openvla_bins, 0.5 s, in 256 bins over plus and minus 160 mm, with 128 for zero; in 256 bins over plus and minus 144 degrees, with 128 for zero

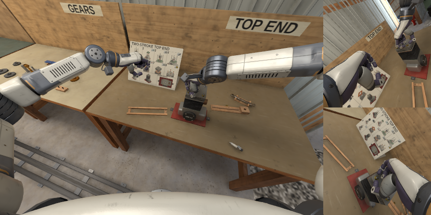R 142 -76 602, 1 64 77, -25 -74 62, 11, tips 18 29 106, 18 66 107, 6 43 74, -10 40 66, -22 39 59. L -85 -178 589, 45 38 81, -77 62 14, 10, tips 18 -29 106, 18 -65 108, 6 -44 74, -10 -40 66, -21 -39 59. Base. Head 0 50. Camera 633, 0 -64 -77

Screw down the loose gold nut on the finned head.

127 128 131 128 109 105 18 128 132 128 128 125 128 128 128 128 128 128 128 128 128 128 128 128 128 128 128 128 28 128 128 128 128 128 128 128 128 128 128 128 128 128 128 128 128 128 128 128 128
